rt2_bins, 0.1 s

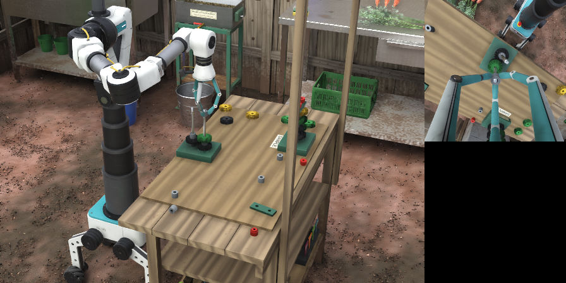R 475 -98 202, 0 0 -100, -4 100 0, 18, tips 0 -14 199, 14 9 199, -14 8 199. Base. Camera 1331 -1991 1290, -34 79 -51, 92 40 0

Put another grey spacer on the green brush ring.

0 128 127 116 128 128 128 251 128 128 128 128 128 128 128 128 128 128 128 128
